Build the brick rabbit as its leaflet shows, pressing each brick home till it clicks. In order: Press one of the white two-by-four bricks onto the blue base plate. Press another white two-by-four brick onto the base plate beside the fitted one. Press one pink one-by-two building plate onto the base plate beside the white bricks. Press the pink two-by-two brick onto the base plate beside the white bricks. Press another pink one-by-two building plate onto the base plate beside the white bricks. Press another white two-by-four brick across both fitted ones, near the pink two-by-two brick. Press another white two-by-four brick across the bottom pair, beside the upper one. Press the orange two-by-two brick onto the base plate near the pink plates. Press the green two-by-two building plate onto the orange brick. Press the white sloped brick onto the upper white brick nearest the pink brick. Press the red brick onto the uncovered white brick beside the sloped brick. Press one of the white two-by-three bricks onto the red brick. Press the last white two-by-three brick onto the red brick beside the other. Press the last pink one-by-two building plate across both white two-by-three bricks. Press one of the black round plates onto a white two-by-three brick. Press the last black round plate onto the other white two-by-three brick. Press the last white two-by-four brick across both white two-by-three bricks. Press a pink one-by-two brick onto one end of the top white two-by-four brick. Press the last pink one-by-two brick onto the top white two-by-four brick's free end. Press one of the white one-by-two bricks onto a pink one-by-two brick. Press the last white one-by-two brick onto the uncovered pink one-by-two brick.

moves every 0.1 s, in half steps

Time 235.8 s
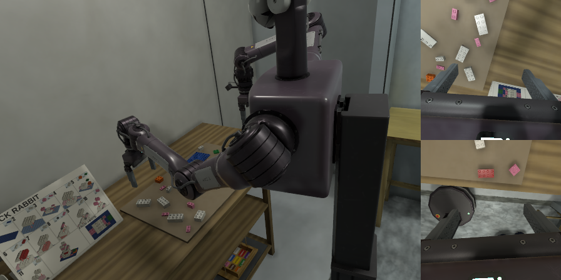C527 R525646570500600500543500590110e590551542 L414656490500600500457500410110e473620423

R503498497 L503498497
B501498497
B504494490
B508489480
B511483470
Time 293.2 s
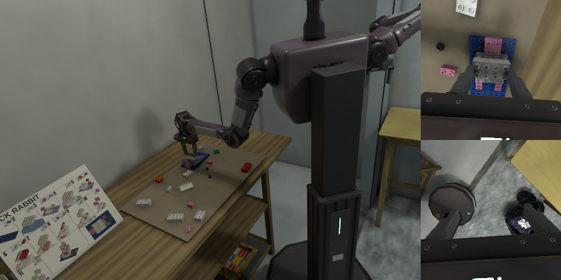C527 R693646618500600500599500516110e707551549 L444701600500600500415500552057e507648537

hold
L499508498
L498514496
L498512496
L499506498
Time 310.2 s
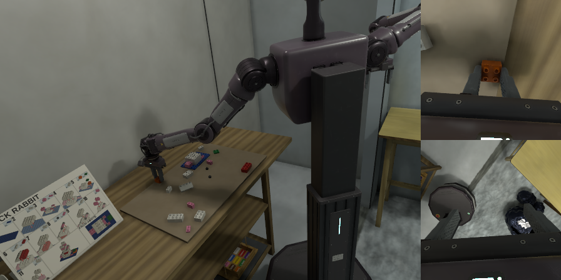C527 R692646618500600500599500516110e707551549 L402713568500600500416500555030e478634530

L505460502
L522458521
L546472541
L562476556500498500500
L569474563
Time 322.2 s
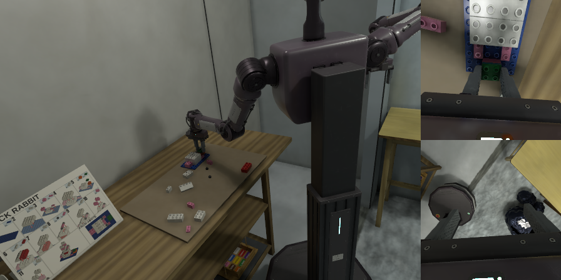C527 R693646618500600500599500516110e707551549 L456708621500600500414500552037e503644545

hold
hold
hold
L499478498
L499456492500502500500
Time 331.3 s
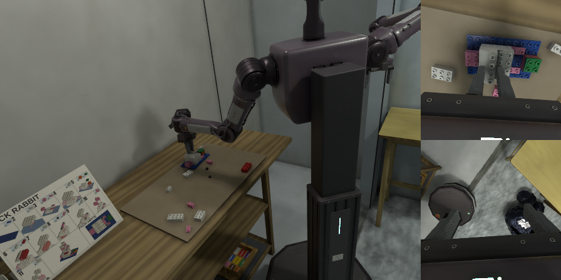C527 R692646618500600500599500516110e707551549 L444696602500600500551500586020e501644544

L534468483
L559488470e575522498
L544496476e553522481
Le518514477
L499502498e501510478
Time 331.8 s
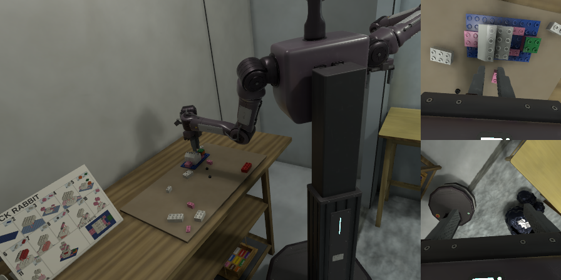C527 R693646618500600500599500516110e707551549 L453693598500600500551500586020e514648543

Le499508478
Le499508478
hold
Le498506481
L500498496500500500540
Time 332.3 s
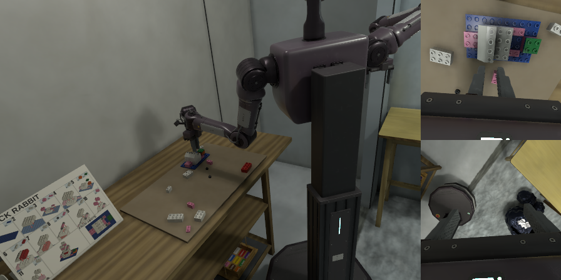C527 R693646618500600500599500516110e707551549 L453693598500600500551500586020e515650538

L530502483501500502540e524512470
L569508468501498502540e557518451
L593514457500498500540e572518440
L597514453500500500540e571512438
L595518454499500498535e567504434
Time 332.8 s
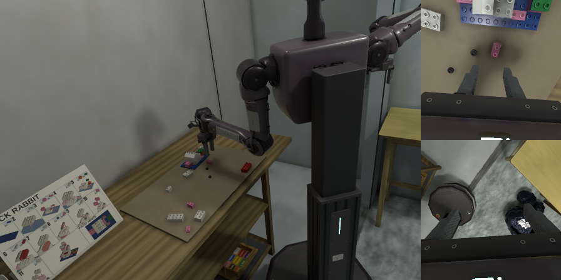C527 R693646618500600500599500516110e707551549 L474696589499600500551500586049e530654525

L594520455e557498427
L592520455e547494418
L592520455500498500500e533488407
L592522455e518482402
L594524455e507478405
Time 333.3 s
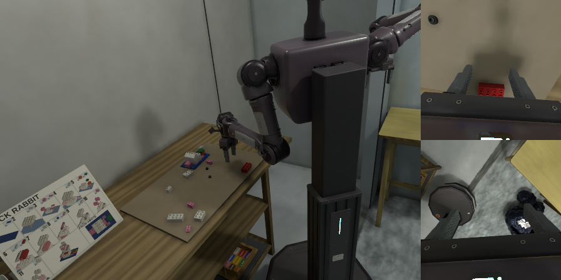C527 R693646618500600500599500516110e707551549 L500702577499600500550501587063e541651500

L581524460e499478422
L562522468e492482442
L545520478e489486461
L530516485e491490474
L519510489e493494484
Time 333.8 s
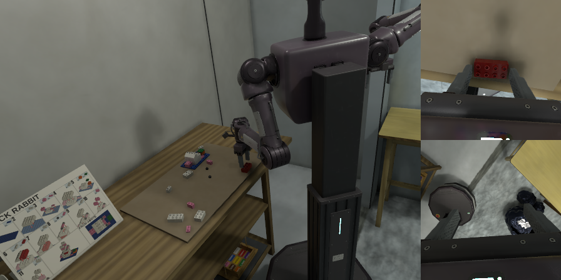C527 R693646618500600500599500516110e707551550 L514707571499600500550501587063e538646485

L512506493e496498491
Le498498496
hold
hold
hold
L497506499
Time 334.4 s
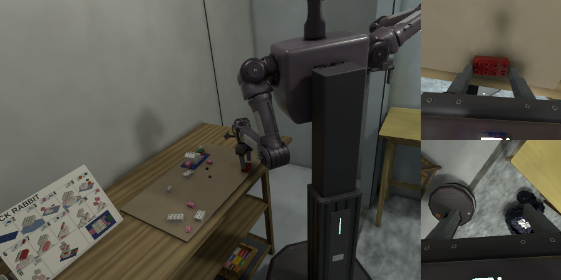C527 R693646618500600500599500516110e707551550 L516707570500600500550500587063e538646483

L497512499
L497512499
L499510498
hold
hold
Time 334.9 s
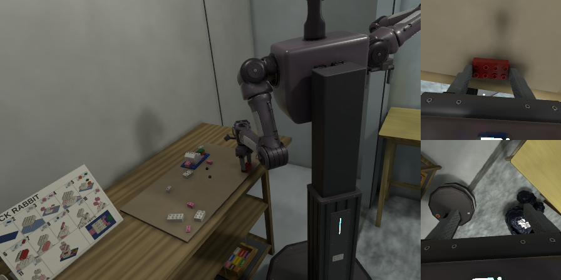C527 R693646618500600500599500516110e707551550 L515710570500600500550501587063e537646483

L498500496502500499483
hold
hold
hold
L497500499
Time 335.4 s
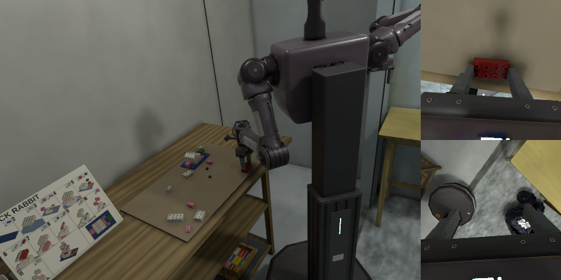C527 R693646618500600500599500516110e707551550 L515710570500600500550500587057e537646483

hold
hold
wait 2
L499478498
L494458501500496500500
L473458512500482500500
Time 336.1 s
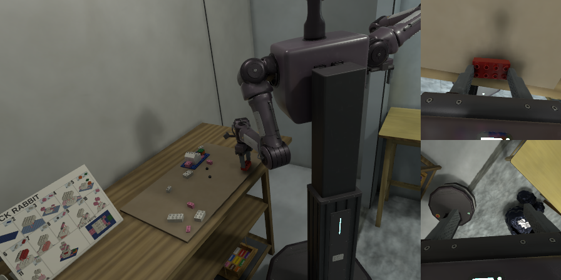C527 R693646618500600500599500516110e707551550 L515706570500600500549500587057e539646484

L448466527499466498500
L429472538499454498500e498526566
L419474544500450500500e475528568
L415476546499448503500e465524570
L416478543501446502500e460520572
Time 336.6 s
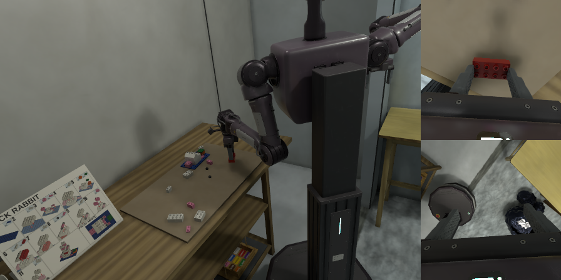C527 R693646618500600500599500516110e707551550 L497698581500600500509500600057e538652501

L416480543501446502500
L416480543500446500500
L417480545500446500500
L417482545501446502500
L416480543501446502500
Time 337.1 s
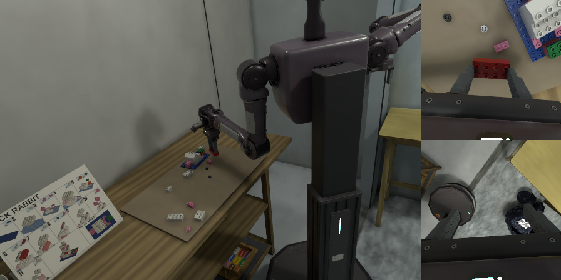C527 R693646618500600500599500516110e707551549 L474693594500600500458500591057e524654520

L416480543500446500500
L416484543500446500500
L418490542501448502500
L431498537501458502500
L450504526501468502500
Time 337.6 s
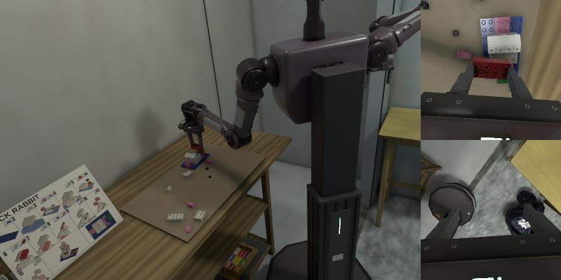C527 R693646618500600500599500516110e707551549 L452690606500600499420501561057e508649536

L470504515503480501500
L484502507502490499500
L492500501500496500500
hold
hold
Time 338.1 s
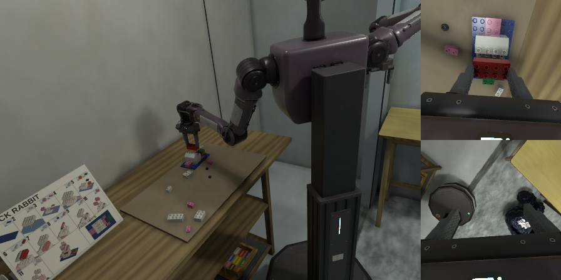C527 R693646618500600500599500516110e707551549 L447691608500600500414500552057e505647540

hold
hold
L501502497
hold
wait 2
L501522497
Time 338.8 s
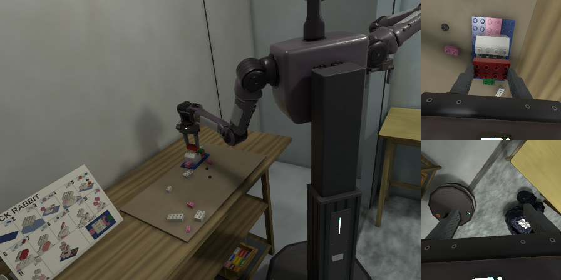C527 R693646618500600500599500516110e707551549 L448691608500600500415500552057e506647540

L500542496
L498534495
L496516495
L498506496
L500504496
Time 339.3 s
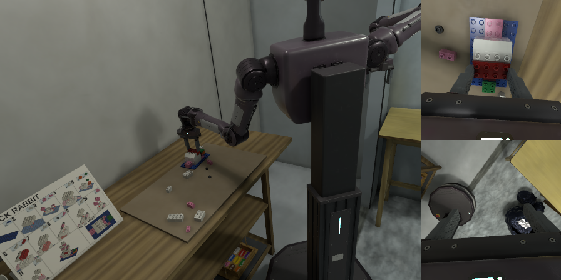C527 R693646618500600500599500516110e707551549 L447698608500600500415500552057e507647540

hold
hold
L499514498
L499526498
L499532498
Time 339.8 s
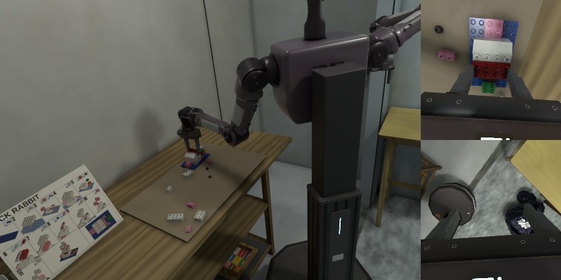C527 R693646618500600500599500516110e707551549 L447698608500600500415500552057e507647540

L499536498
L499536498
hold
L500536496500500500500
hold
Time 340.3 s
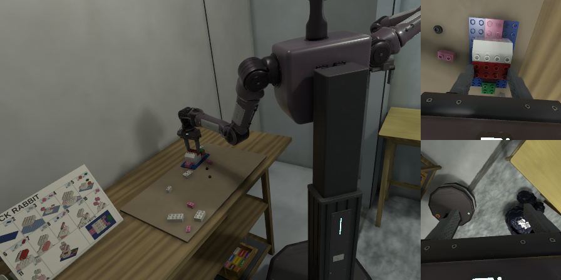C527 R693647617500600500599500516110e707551550 L447699608500600500415500552057e506647541

hold
L501518497500500500511
L501504497
L501500497
hold
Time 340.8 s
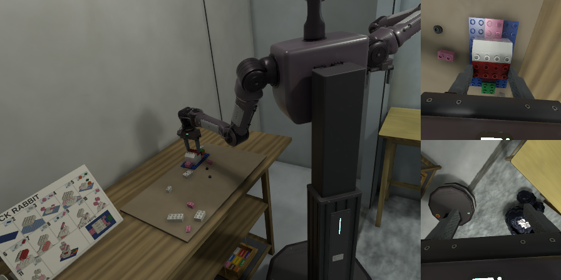C527 R692646618500600500599500516110e707551550 L447699608500600500414500552067e507648540

hold
hold
hold
hold
hold
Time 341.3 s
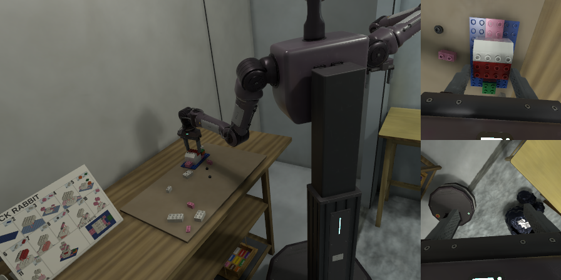C527 R693646618500600500599500516110e707551549 L448699607500600500415500552068e507648539

hold
L499498498
hold
hold
L499478498
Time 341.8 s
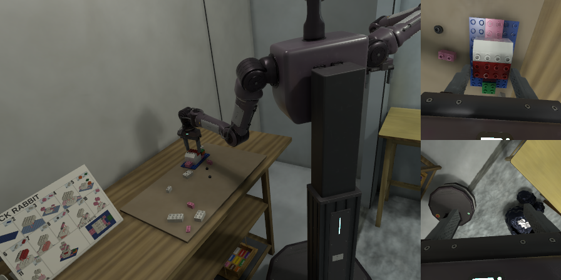C527 R693646618500600500599500516110e707551549 L448699607500600500414500552068e507648539

L499460492
L490470463500504500500
L484494428500510500474
L480510409500512500500
L478518400500514500500
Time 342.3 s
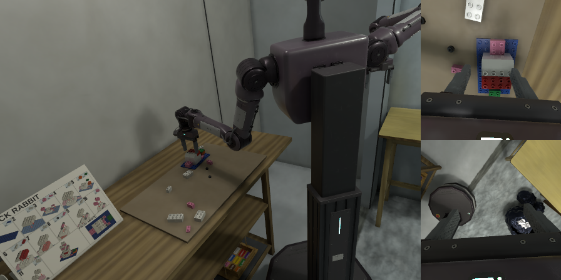C527 R693646618500600500599500516110e707551549 L445695595500600500418499557068e510650532

L477536403500514500500
L481552412499512498500
L485550430498510501500
L488538448498508501500
L492524466500504500500
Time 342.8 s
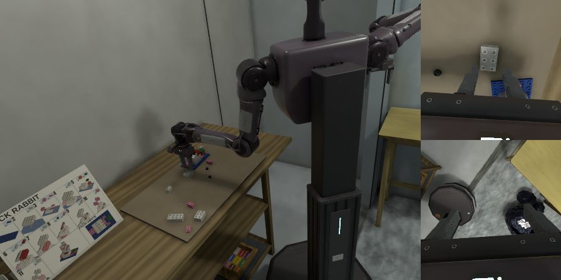C527 R693646618500600500599500516110e707551549 L441705575500600500424500565042e516653524

L496514480
hold
L498502496
hold
hold
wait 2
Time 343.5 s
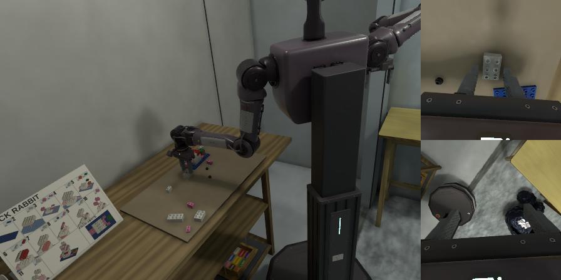C527 R693646618500600500599500516110e707551549 L440708571500600500425500566042e517653523

L499518498
L500534500500500500478
L500528500
L497514499
hold
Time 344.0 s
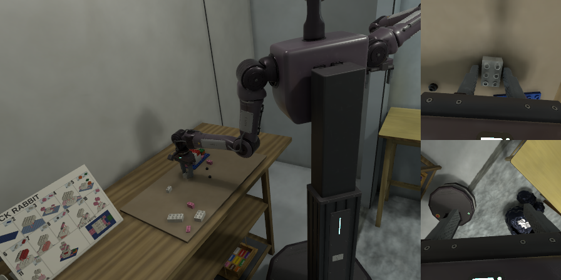C527 R693646618500600500599500516110e707551549 L440713571500600500425500566040e516653523

hold
hold
hold
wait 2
L499478498
L501456502
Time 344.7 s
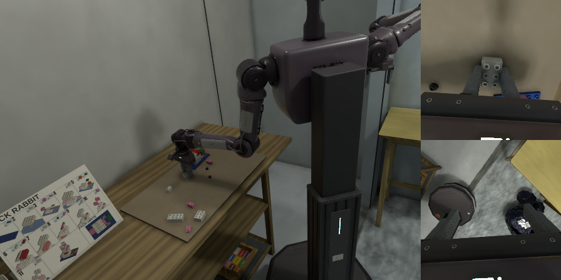C527 R693646618500600500599500516110e707551549 L440712571500600500425500566030e516653523

L507448516500498500500
L513448536500494500500
L517444549500492500500
L518442556499492498500
L522454565501490497500
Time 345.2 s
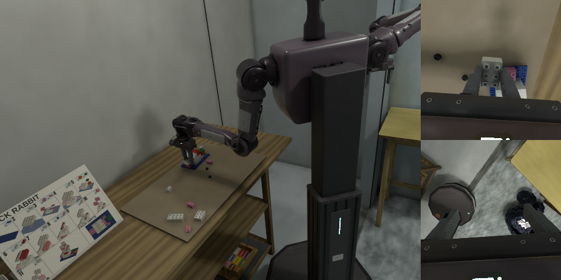C527 R693646618500600500599500516110e707551549 L443697582500600500421500562030e514652526

L525472572502490499500
L527488578500490500500
L527496578500488500500
L522504565502490499500
L516506547502492499500
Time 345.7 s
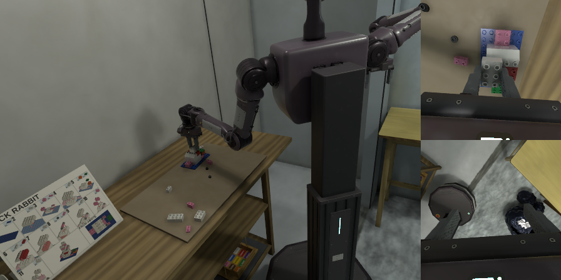C527 R693646618500600500599500516110e707551549 L450693602500600500415500553030e509650535

L510504528
L505502515
L502502504
L499500498500498500500
hold
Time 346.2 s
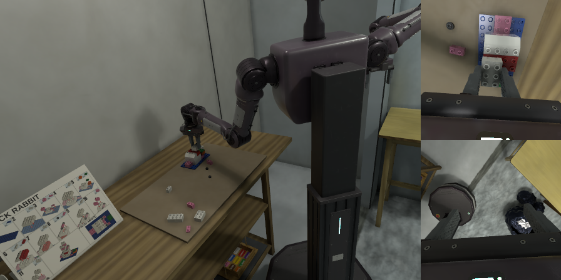C527 R693646618500600500599500516110e707551549 L452694607500600500414500552030e509649537

hold
hold
L499506498
L499514498
L499514498
L499508498
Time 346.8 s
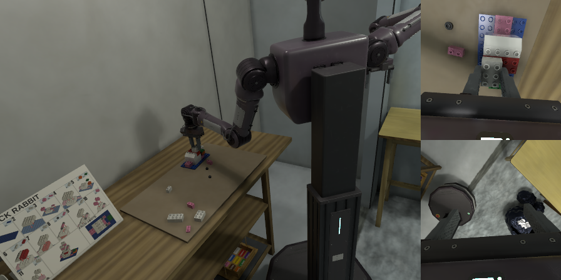C527 R693646618500600500599500516110e707551549 L452696607500600500414500551030e509649537

hold
hold
L499510498
L499516498
L499520498
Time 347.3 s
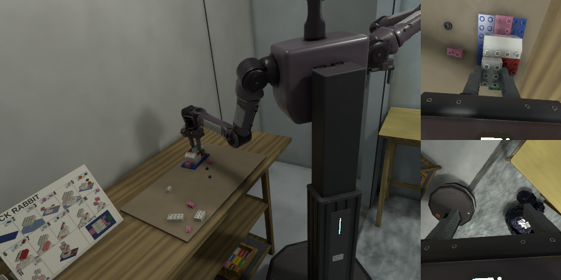C527 R693646618500600500599500516110e707551549 L452697607500600500414500551030e509649537

L499520498
L499520498
hold
hold
L499510498500500500511
L501502497
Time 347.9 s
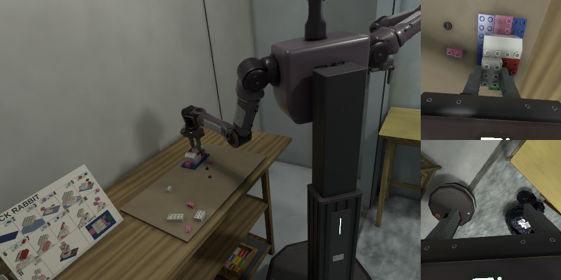C527 R693646618500600500599500516110e707551550 L452697607500600500414500551030e509649538

L501500497
hold
hold
hold
hold
